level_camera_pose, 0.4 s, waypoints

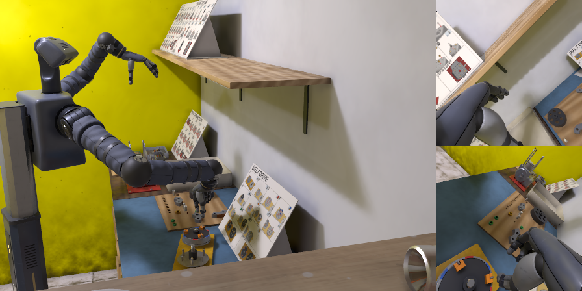R -78 698 1652, 1 100 -1, -38 1 93, 23, tips 15 20 125, 15 73 125, 6 43 74, -10 40 66, -22 39 59. L -332 236 2052, 23 97 10, -96 24 -12, 96, tips 15 12 123, 21 -106 124, 4 -106 125, -13 -107 122, -28 -104 102. Camera 1609, 0 26 97, 100 1 0
R480674663501600499462501593023t500500500i500500500m500500500r500500500l500500500 L417559763523597510404524488096t500500500i500500500m500500500r500500500l500500500

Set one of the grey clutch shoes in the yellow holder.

R479676674500600496508504600023t500499500r500501499
